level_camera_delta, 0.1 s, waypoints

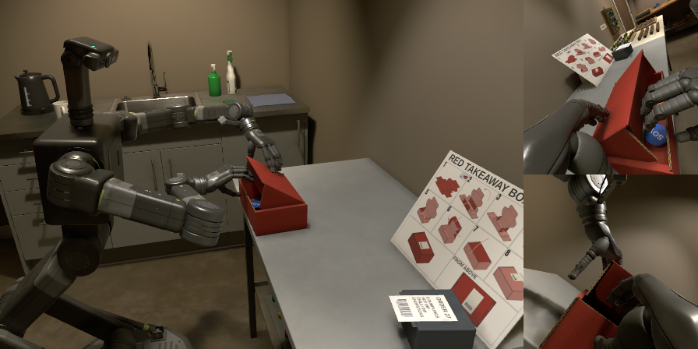R -81 595 1272, 73 61 31, 56 -79 24, 49, tips 15 14 124, 21 79 125, 4 78 125, -13 80 121, -27 81 109. L -21 562 1333, 3 96 -28, -70 22 68, 96, tips 15 12 123, 21 -107 124, 4 -106 125, -13 -106 121, -28 -104 102. Base. Camera 1530, -1 40 92, 100 3 0

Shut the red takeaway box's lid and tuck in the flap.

R502502500510496479502t500499500i500500500m499505501r500500500l500499500 L499505499501502501491t500500500i503511503m500500500r500500500l500500500 B500500500
